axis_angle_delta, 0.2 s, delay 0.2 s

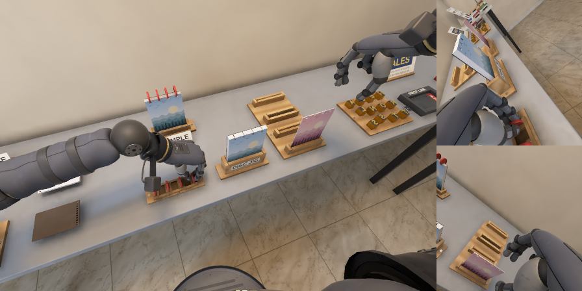R 428 -370 272, 1 0 -100, 99 16 1, 40, tips 15 19 125, 24 75 126, 6 74 125, -10 40 66, -21 39 60. L 417 -3 38, 1 0 -100, -16 99 0, 2, tips 15 -37 126, 24 -54 126, 6 -54 126, -10 -40 66, -21 -40 59. Base. Camera 123 -15 555, 59 -12 -80, -20 -98 0

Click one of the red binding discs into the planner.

right position: 0.0 0.0 0.0; gripper: 4.0; thumb: 0.0 0.0 0.0; index: 0.0 0.0 0.0; middle: 0.0 0.0 0.0; ring: 0.0 0.0 0.0; little: 0.0 0.0 0.0
left position: 0.0 0.0 0.6; rotation: 0.71 0.68 0.16 0.1; gripper: 0.0; thumb: 0.3 -2.9 -1.3; index: -0.3 1.1 -0.5; middle: -0.1 1.2 -0.7; ring: 0.0 0.0 -0.5; little: 0.0 0.0 -0.3
base: 0.0 0.0 0.0
